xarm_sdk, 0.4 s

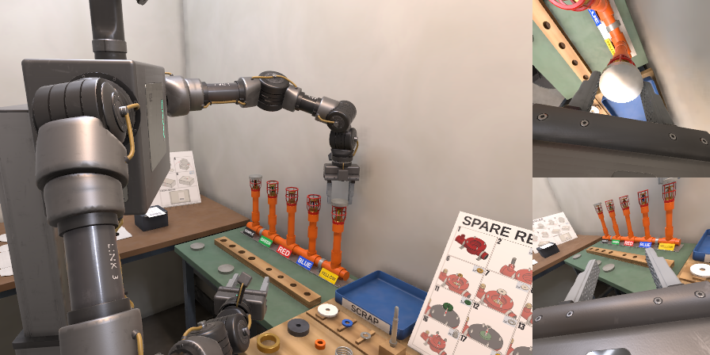R 333 -3 185, 31 95 0, 95 -31 0, 66. L 659 325 278, 0 0 -100, 99 -16 0, 58. Base. Camera 268 -837 668, 12 96 -25, 99 -12 1
right.set_servo_cartesian([333.3, -3.0, 185.5, -20.9, -89.7, -87.0])
right.set_gripper_position(513)
left.set_servo_cartesian([658.8, 325.4, 277.7, 180.0, 0.1, 80.6])
left.set_gripper_position(445)
base.move(0.0, 0.0, 0.0)

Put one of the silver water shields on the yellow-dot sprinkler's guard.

right.set_servo_cartesian([333.2, -2.9, 185.5, -7.7, -89.7, -100.2])
left.set_servo_cartesian([658.8, 325.2, 265.4, 179.8, 0.1, 80.5])
left.set_gripper_position(368)
